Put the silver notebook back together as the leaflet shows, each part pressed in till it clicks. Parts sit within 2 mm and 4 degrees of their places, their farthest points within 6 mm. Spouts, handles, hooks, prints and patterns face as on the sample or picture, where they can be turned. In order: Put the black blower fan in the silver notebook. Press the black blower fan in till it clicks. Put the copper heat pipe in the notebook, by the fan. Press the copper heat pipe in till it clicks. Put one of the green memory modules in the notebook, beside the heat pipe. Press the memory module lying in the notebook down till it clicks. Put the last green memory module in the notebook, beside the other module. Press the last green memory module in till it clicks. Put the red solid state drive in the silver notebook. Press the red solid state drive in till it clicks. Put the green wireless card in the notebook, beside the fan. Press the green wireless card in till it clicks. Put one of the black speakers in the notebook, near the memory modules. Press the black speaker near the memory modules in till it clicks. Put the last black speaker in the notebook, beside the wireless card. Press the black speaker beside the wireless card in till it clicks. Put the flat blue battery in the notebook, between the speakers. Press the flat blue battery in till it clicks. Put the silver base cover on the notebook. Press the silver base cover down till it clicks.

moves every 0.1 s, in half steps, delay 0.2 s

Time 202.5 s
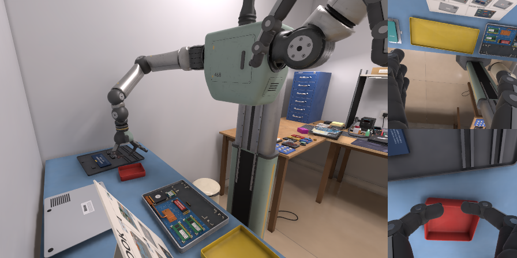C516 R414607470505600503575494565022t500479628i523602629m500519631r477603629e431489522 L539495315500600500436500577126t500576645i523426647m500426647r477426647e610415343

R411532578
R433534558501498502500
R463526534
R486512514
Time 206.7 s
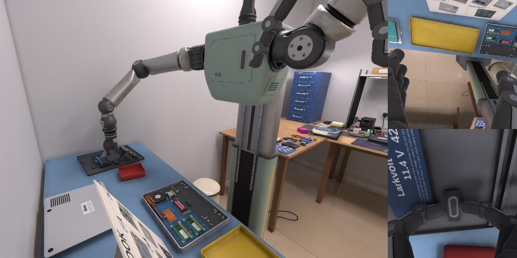C516 R397620477505600505573493568020t500481628i523602629m500519631r477603629e428495514 L539495315500600500436500577126t500576645i523426647m500426647r477426647e610415343

Rt500503501m500495500
Rt500503501m500495500
Rt500503501m500495500
Rt500503501m500495500
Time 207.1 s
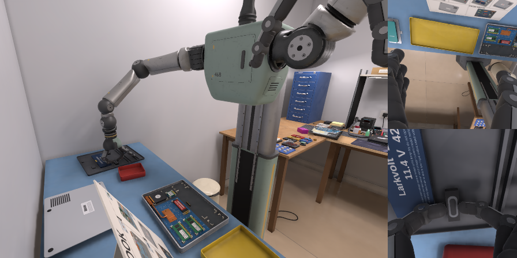C516 R397620477505600504573493568013t500483628i523602629m500514631r477603629e428495514 L539495315500600500436500577126t500576645i523426647m500426647r477426647e610415343

Rt500499500i500499501m500497498r500499501
Rt500500499i500496503m500495497r500496503
R505502502i500495505r500494505
R505498502t500503499i500494505m500494497r500494505
R503486503i500494505r500494505
R503470501i500494505m500495498r500494505
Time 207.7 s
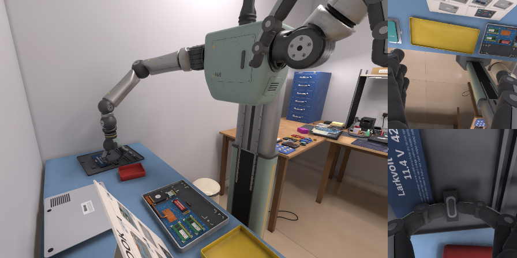C516 R397620477505600505573493568012t500483628i523600631m500513631r477599632e428495514 L539495315500600500436500577126t500576645i523426647m500426647r477426647e610415343

R509456495500498500500i500494505r500496503
R521448486500494500500r500499501
R544450468500486500500t500504498i500500499e501474510
R572462445500478500500e497480499
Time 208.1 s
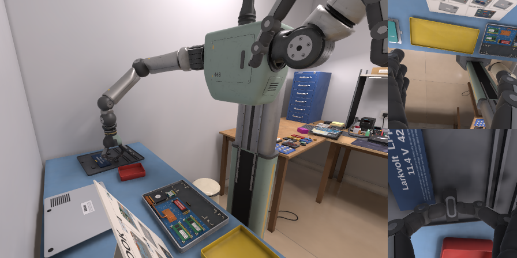C516 R398615477505600505572493569011t500483629i523594637m500512631r477593637e429492517 L539495315500600500437500577126t500576645i523426647m500426647r477426647e610414343

R591478427500470500500i500502498e491492482
R603492421500466500500i500496502e487504462
R608496417498466501500e482508445
R612500414497464499500
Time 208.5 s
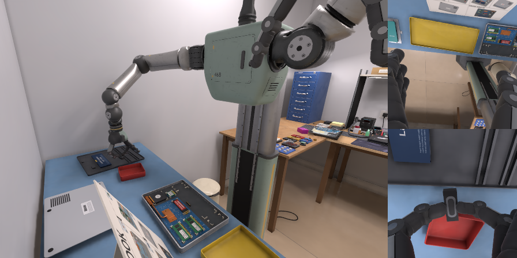C516 R412607466504600505560493580011t500483629i523592637m500512631r477593637e429488517 L539495315500600500436500577126t500576645i523426647m500426647r477426647e610415343

R610500416499464498500
R610498414500464500500
R610500416500464500500e488518388
R610498414498464501500
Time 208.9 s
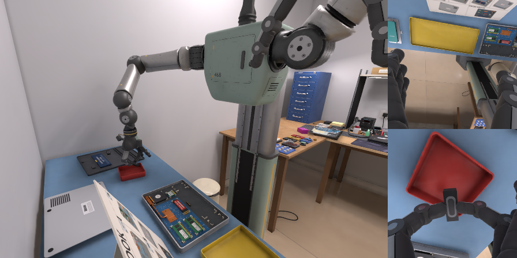C516 R435606448503600505536494593011t500483629i523588640m500512631r477593637e425491503 L539495315500600500436500577126t500576645i523426647m500426647r477426647e610415343

R610498414500464500500
R612500416500464500500
R610500416500464500500
R609498419500464500500e545518363
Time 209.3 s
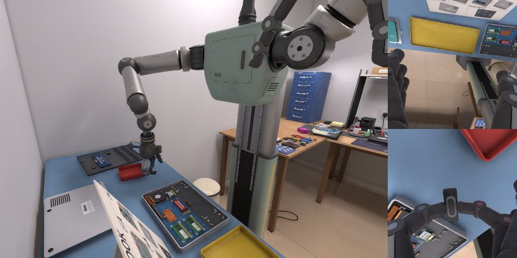C516 R459606429501600506509494599011t500483629i523588640m500512631r477593637e424496477 L539495315500600500437500577126t500576645i523426647m500426647r477426647e610415343

R608498417500464500500e558514365
R608498417500464500500
R608500417500464500500
R610500416500464500500e596492377
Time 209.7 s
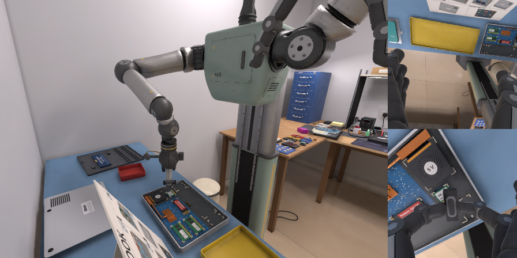C516 R483606410499600506482494598011t500483629i523588640m500512631r477593637e434500447 L539495315500600500436500577126t500576645i523426647m500426647r477426647e610415343

R611504418500464500500e607484383
R607512418500464500500
R594522429500468500500e603526436
R575530444500474500500e590532455
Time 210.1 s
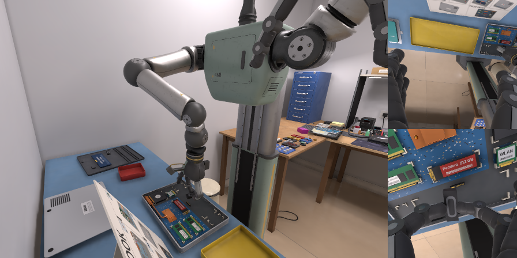C516 R507607391497600506456493589011t500483629i523588640m500512631r477593637e454500420 L539495315500600500437500577126t500576645i523426647m500426647r477426647e610415343

R549528464498484501500e565522473
R524516483497492499500e532514489
R509506497
R503502503500500500500
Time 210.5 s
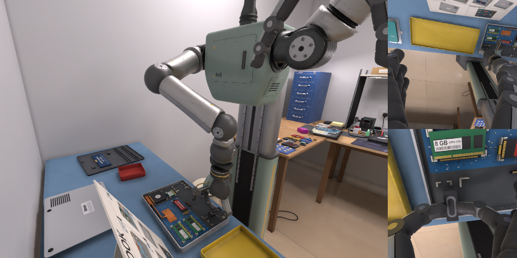C516 R523613378495600506439492579011t500483629i523588640m500512631r477593637e474505409 L540495315500600500437500577126t500576645i523426647m500426647r477426647e610414343

hold
hold
hold
R499498503
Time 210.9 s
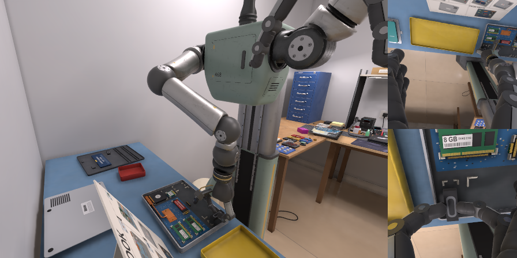C516 R525614377496600506438492578011t500483629i523588640m500512631r477593637e475506409 L539495315500600500437500577126t500576645i523426647m500426647r477426647e610414343

R497498503
R496500506
hold
hold
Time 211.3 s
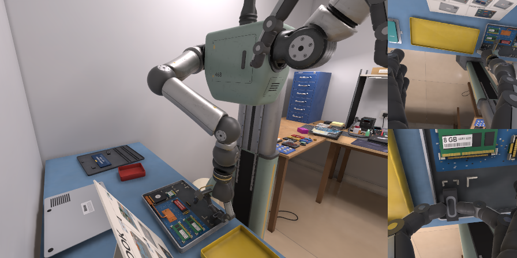C516 R525614377496600506438492578011t500483629i523588640m500512631r477593637e475506409 L540495315500600501436500577126t500576645i523426647m500426647r477426647e610414343

hold
R501500502
R498504501
R497510499
R498512501
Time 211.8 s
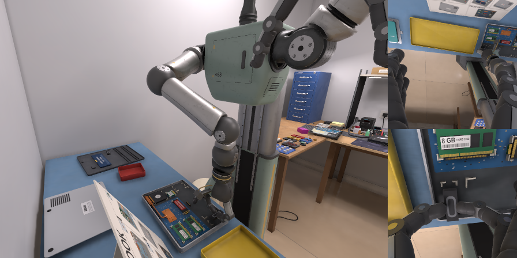C516 R524614378496600506438492578011t500483629i523588640m500512631r477593637e475506409 L540495315500600500436500577126t500576645i523426647m500426647r477426647e610414343

R499510503
hold
R501502502
R501500502
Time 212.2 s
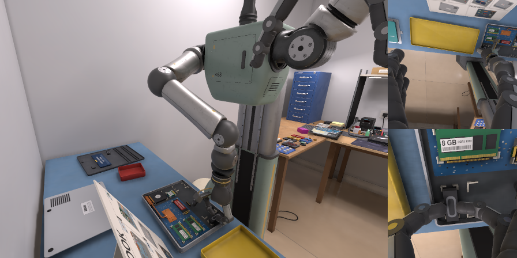C516 R524617377496600506438492578011t500483629i523588640m500512631r477593637e475508409 L539495315500600500436500577126t500576645i523426647m500426647r477426647e610414343

hold
hold
Rt500502499m500498499
R501500502t500499500m500499500e499512504
Rm500501500
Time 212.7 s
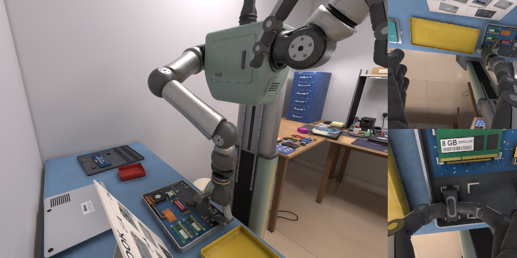C516 R524617377496600506438492578011t500483629i523588640m500512631r477593637e476508409 L539495315500600500436500577126t500576645i523426647m500426647r477426647e610414343

hold
R499494504t500498500m500502499
R501488504t500497500m500502500e494506506
R501482502t500496500i500505497m500505500r500503497
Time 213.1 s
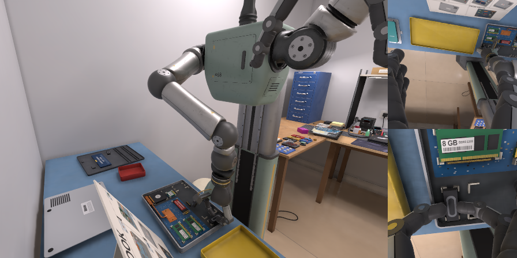C516 R524617377496600506438493578012t500483629i523588640m500513632r477593637e475509410 L539495315500600500437500577126t500576645i523426647m500426647r477426647e610415343

R499482503t500498500i500509494m500504500r500506495
R499488503i500510493r500508494
Rt500501500i500509493r500508493
Ri500507495r500507494
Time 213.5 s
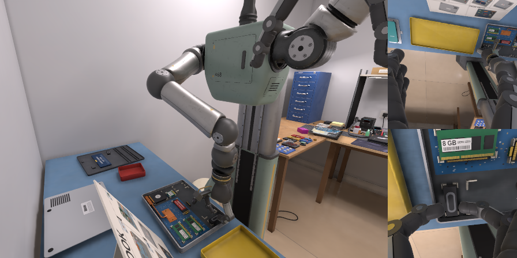C516 R524614377496600506438492578019t500480629i523591637m500517631r477593637e474509411 L539495315500600500436500577126t500576645i523426647m500426647r477426647e610414343

R501498502i500505496
hold
hold
R499500504t500503500m500496499
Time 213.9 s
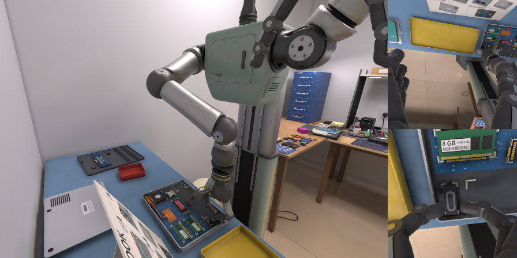C516 R524614377496600506438492578019t500481629i523602630m500518631r477602630e474509411 L539495315500600500437500577126t500576645i523426647m500426647r477426647e610414343

R499500504497500499500t500505500i500503497m500494499
R500502506497500497500
R500504506497500497500t500504500m500495500
R500504506495500498500t500503500m500495500
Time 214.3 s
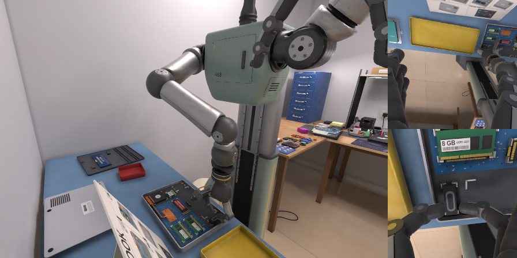C516 R524614377496600505438493578015t500483629i523599633m500515631r477603629e473509411 L540495315500600501436500577126t500576645i523426647m500426647r477426647e610414343

R499504504t500503500m500495500
R499510504497502499500t500504500m500495500
R501516504t500504500m500495500
R501520504t500504500m500496500
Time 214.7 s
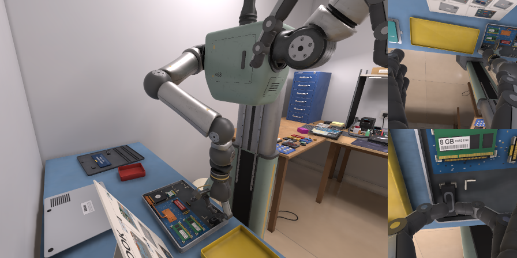C516 R524615378498600503438496579005t500487629i523599633m500509630r477603629e471510412 L539495315500600500437500577126t500576645i523426647m500426647r477426647e610414343

R501524502t500504500
R499528504
R498532505500498500500e505528509
R496532508
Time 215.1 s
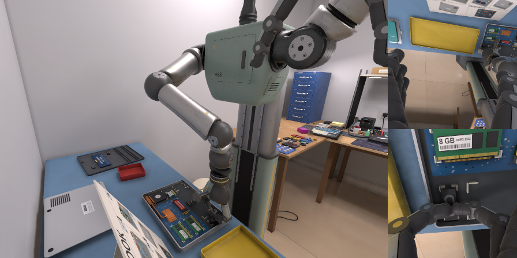C516 R524618378498600502439498579000t500491627i523599633m500506629r477603629e472512413 L540495315500600500436500577126t500576645i523426647m500426647r477426647e610414343

Rm500498503
hold
Rm500503504
Rt500498504
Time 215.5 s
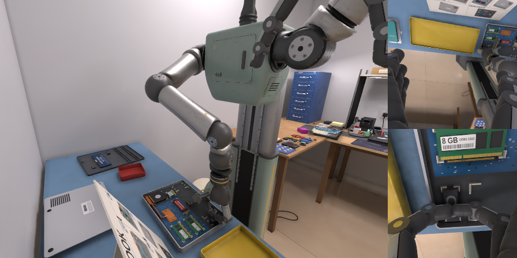C516 R524618377499600501438498579000t500492625i523599633m500507627r477603629e471513414 L540495315500600500436500577126t500576645i523426647m500426647r477426647e610415343

R494524508t500495504m500505504
R495514510t500490505m500508505
R495492510t500487505m500511504
R493466511501504502500t500487505m500512505
R485446518500516500500t500489503m500508502
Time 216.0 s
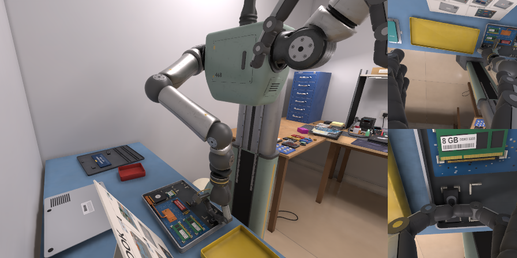C516 R524619377499600501438498579000t500492624i523599633m500507626r477603629e471513414 L540495315500600500436500577126t500576645i523426647m500426647r477426647e610415343

R467440533498532501500t500495501m500503501e450462516
R440458557498556501500t500499500e430456531
R415478577498578501500e414460552
R400492589498592501500e405482578
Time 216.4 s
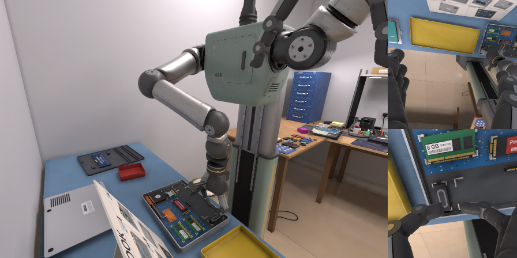C516 R520609381498600501449498586022t500479629i523599633m500519631r477603629e464508416 L540495315500600501437500577126t500576645i523426647m500426647r477426647e610415343

R395498592498596501500
R392500596496598501500
R396498594496598501500
R396498596496600501500
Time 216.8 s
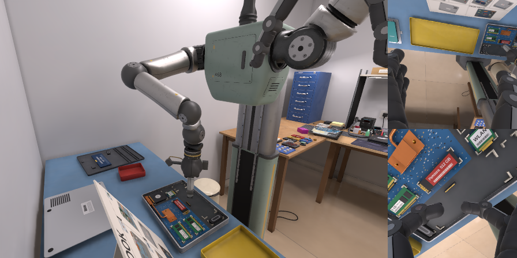C516 R499606399498600501512500599021t500480629i523599633m500519631r477603629e443504433 L539495315500600501437500577126t500576645i523426647m500426647r477426647e610415343

R397500594498596501500e446488640
R394502595498598501500e459482646
R393500593496598501500e473486658
R394500595496596501500e491490660
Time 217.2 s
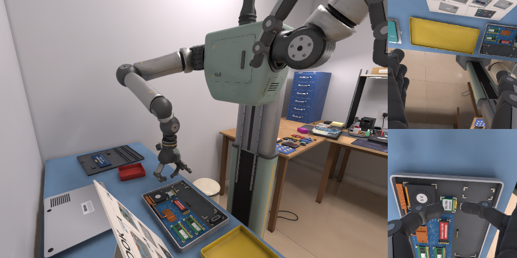C516 R476606420497600500576502565021t500480629i523599633m500519631r477603629e428503463 L539495315500600501436500577126t500576645i523426647m500426647r477426647e611415343

R392500598496598501500e504482656
R394498595494596502500e518476640
R395498592494596500500e527474624
R395500592494598500500e532474608
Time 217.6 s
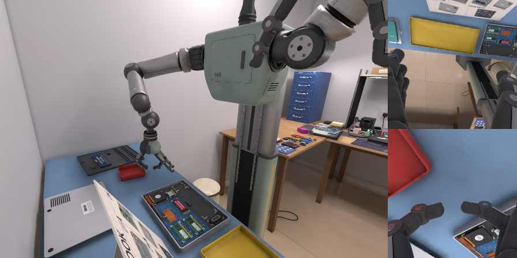C516 R452606440496600500600504495021t500480629i523599633m500519631r477603629e425499498 L539495315500600501436500577126t500576645i523426647m500426647r477426647e610415343

R394500595496598499500e535478592
R394498595496598499500e534478577
R395498592494596500500e530478561
R397498592494596500500
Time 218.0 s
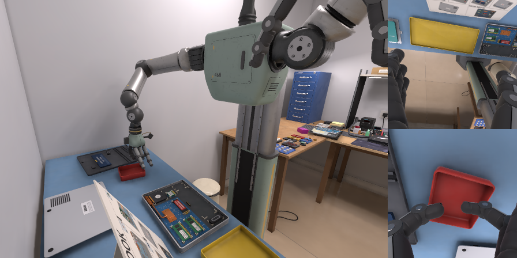C516 R429606460496600499570502428021t500480629i523599633m500519631r477603629e432494523 L539495315500600500436500577126t500576645i523426647m500426647r477426647e610415343

R396498594493598498500
R397500592493596498500
R397502592494596500500
R397510592494596500500
